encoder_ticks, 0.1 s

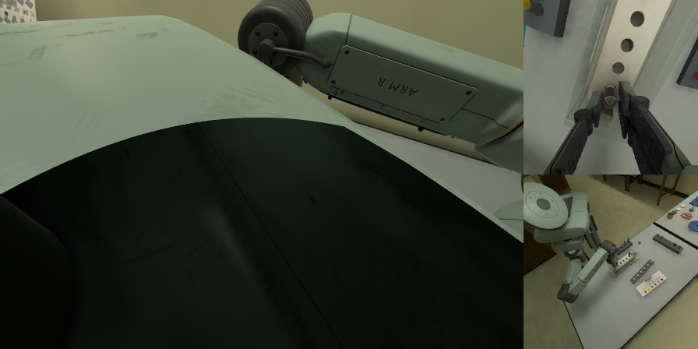R joints 1 108 -61 126 -58 101 -8, 350 302 136, 0 0 -100, 63 77 0, 20. Torso joints 610. Base. Head 60 49. Camera 195 68 477, 33 57 -76, 87 -50 0
2063,3277,1350,3482,1386,3194,1954,20,610,0,0,2048,2730,2606

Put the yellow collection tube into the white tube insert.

2058,3304,1384,3445,1423,3220,1953,20,610,0,0,2048,2730,2606
